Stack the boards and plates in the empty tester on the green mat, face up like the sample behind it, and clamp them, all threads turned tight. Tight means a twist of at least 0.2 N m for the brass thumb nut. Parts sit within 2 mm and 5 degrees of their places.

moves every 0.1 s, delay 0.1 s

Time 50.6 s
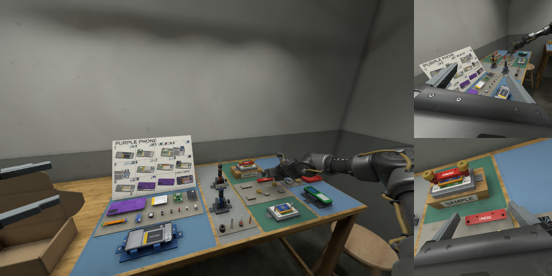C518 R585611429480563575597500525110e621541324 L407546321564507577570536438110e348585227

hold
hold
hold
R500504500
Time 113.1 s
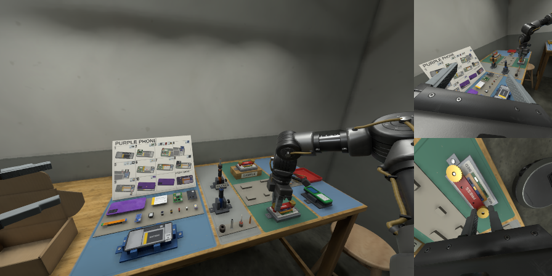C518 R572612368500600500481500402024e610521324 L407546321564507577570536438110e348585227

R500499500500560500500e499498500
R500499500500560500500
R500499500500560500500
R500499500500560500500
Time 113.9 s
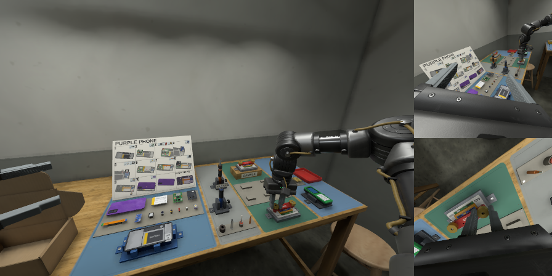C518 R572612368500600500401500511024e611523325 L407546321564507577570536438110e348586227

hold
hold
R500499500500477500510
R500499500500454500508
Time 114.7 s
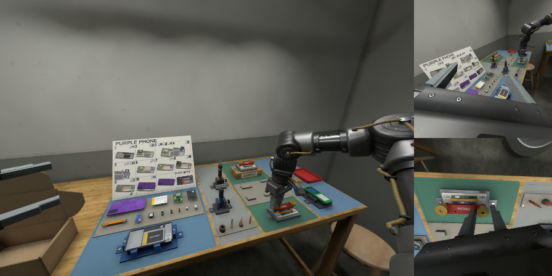C518 R572612368500600500419500442032e610521325 L407546321564507577570536438110e348586227

R500500499500437500500
R500500500500437500500
R500500500500438500500e498495499
R501500500500438500500
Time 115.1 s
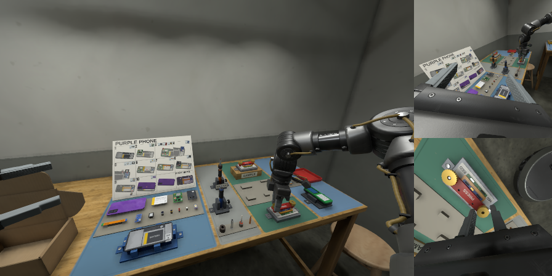C518 R572612368500600500488500401032e609518324 L407546321564507577570536438110e348586227

R500500500500438500500
R500500500501438500500
R500499499501438500500
R500499499500438500500
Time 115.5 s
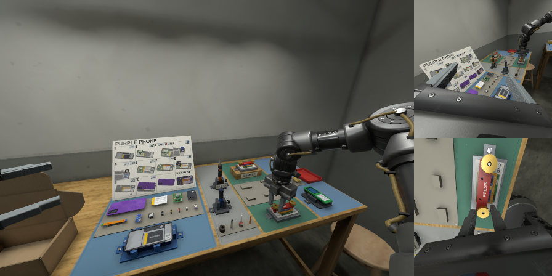C518 R572613368500600500564500423032e607516324 L407546321564507577570536438110e348586227

R500500500500437500500
R500500501500438500500e495494499
R500500500500438500500
R500499500500438500500
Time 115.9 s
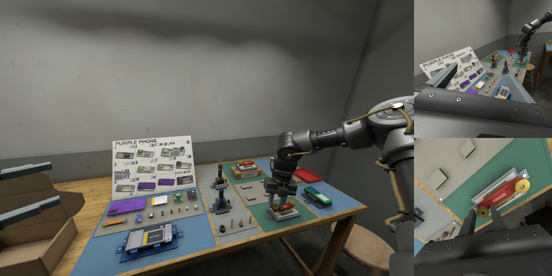C518 R572612368500600500600500494032e605513323 L407546321564507577570536438110e348586227

R500500500500437500500
R500500500500437500500
R500500500500438500500
R500499500500438500500
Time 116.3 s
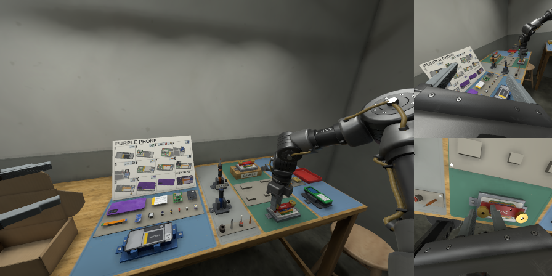C518 R572612368500600500572500570032e602509323 L407546321564507577570536438110e348586227

R500499499500438500500e498497499
R500500499500437500500e502501500
R500500500500438500500
R501501500500438500500
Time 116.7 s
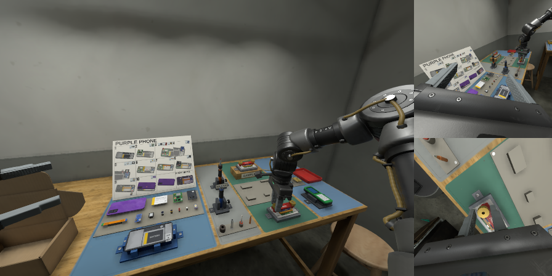C518 R572612368500600500498500600032e600508323 L407546321564507577570536438110e348586227

R500500500500439500500
R499499500500445500487
R500499500500483500500
R501500500500527500500
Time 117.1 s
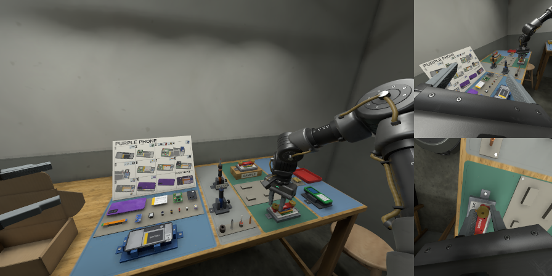C518 R572612368500600500431500572025e597505323 L407546321564507577570536438110e348586227

R500500500500556500500
R500500500500563500500
R500500500500564500493e513512501
R500500500500564500504
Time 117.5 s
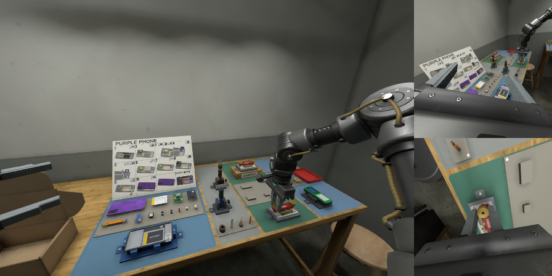C518 R572612368500600500491500600024e599507323 L407546321564507577570536438110e348586227

R500500500500564501500
R500500500500563500500
R500500500500564500500
R500500500500564500500
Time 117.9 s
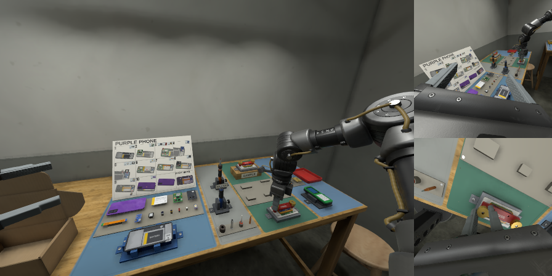C518 R572612368500600500568500574024e603511323 L407546321564507577570536438110e348586227

R500500500500564500500
R500500499500563500500
R500500499500564500500
R500500499500563500500
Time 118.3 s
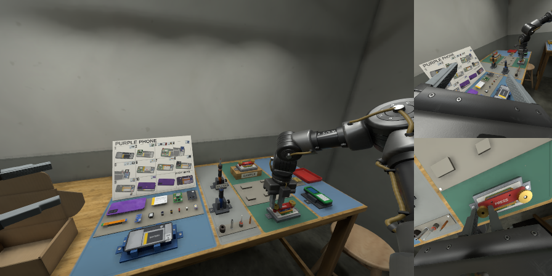C518 R572612368500600500600500499024e606514323 L407546321564507577570536438110e348586227

R500500499500564500500e508511501
R500500500500564500500
R500500500500563500500
R500500500500563500500
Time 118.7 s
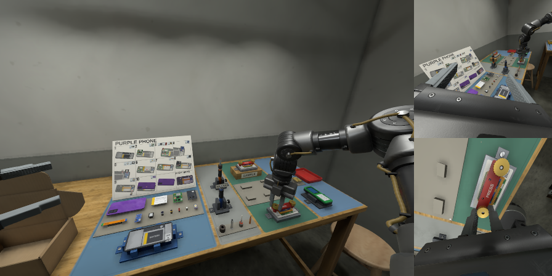C518 R572612368500600500566500425024e608517324 L407546321564507577570536438110e348586227

R500500500500563500500
R500500500500564500500
R500500500500564500500
R500500500500564500500e504509502
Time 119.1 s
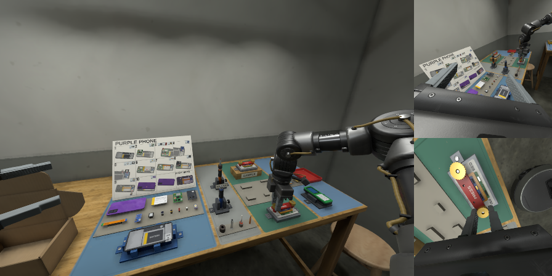C518 R572612368500600500489500401024e609520324 L407546321564507577570536438110e348586227

R500500500500563500500
R500500500500564500500
R500500500500563500500e499498500
R500500500500564500500
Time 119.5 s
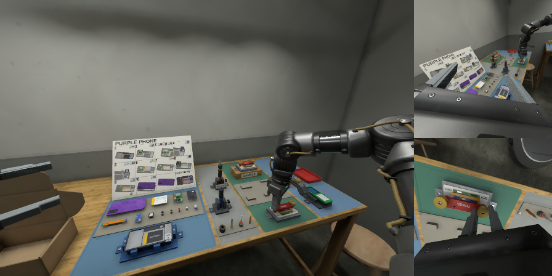C518 R572612368500600500419500441024e611523325 L407546321564507577570536438110e348586227

R500499500500564500500
R500499500500560500500
R500499500500541500500
hold
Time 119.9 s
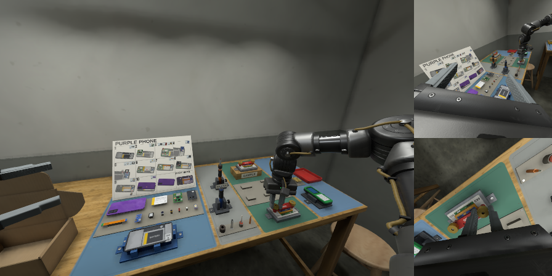C518 R572612368500600500402500518024e611523325 L407546321564507577570536438110e348586227

hold
hold
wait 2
R500499500500477500510
R500499500500454500508
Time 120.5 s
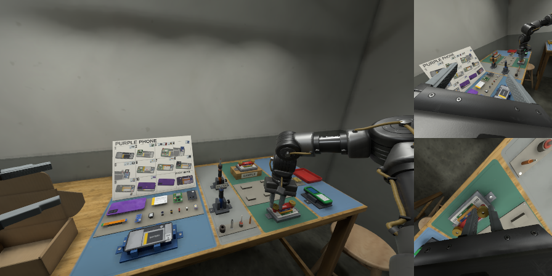C518 R572613368500600500403500524024e611523325 L407546321564507577570536438110e348586227

R500500500500438500500
R500500500500437500500e498496499
R500500500500436500500
R501500500500436500500
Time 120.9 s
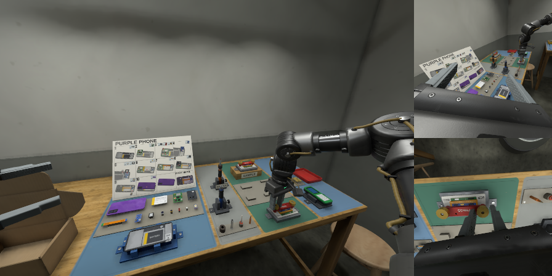C518 R572612368500600500414500449032e610521325 L407546321564507577570536438110e348586227

R500500500500437500500
R500500500500436500500
R500500500500436500500
R500500499500437500500
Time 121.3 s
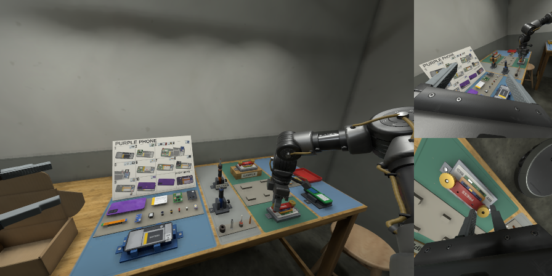C518 R572612368500600500480500402032e609518324 L407546321564507577570536438110e348586227

R500500500500437500500e497494499
R500500500501436500500
R500500500501436500500
R500500500500437500500
